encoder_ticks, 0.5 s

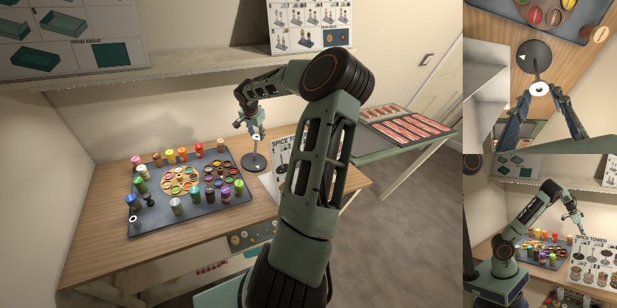R joints 46 43 45 89 -61 55 -98, 612 -254 1062, 22 -36 -91, 86 50 1, 46. Torso joints 434. Base. Head -20 43. Camera -2 106 1576, 69 -25 -68, -35 -94 0
2574,2538,2560,3063,1348,2669,932,46,434,0,0,2048,1818,2534

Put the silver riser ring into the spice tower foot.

2567,2548,2542,3078,1328,2642,958,38,434,0,0,2048,1818,2534
